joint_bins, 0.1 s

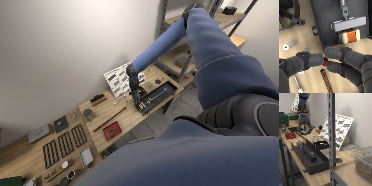R joints 96 34 -131 123 -55 -16 -4, 559 -183 944, 1 0 -100, -100 7 -1, 2, tips 0 -14 158, 15 7 158, -15 13 161. Torso joints 919. Base. Head -24 55. Camera 124 -36 1723, 52 -23 -82, -41 -91 0

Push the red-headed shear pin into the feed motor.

132 138 124 134 129 128 107 0 128 128 128 128 128 128 128 128 128 126 128 128 128 128 128
